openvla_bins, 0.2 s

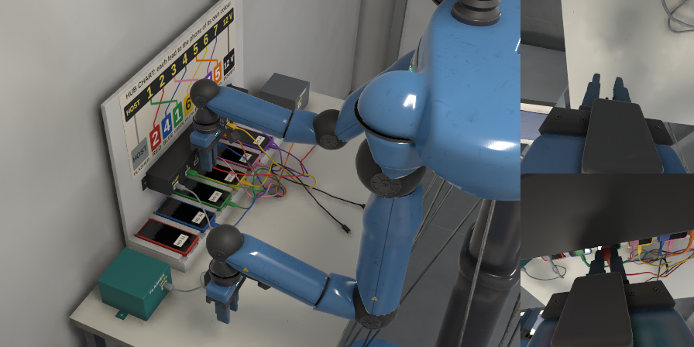R -136 -26 1784, -1 75 66, 43 -59 68, 15. L -73 305 1488, -1 75 67, 43 -60 68, 27. Base. Camera 2106, 1 -75 -66

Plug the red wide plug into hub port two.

128 128 128 128 128 128 0 128 128 128 128 128 128 73 128 128 128
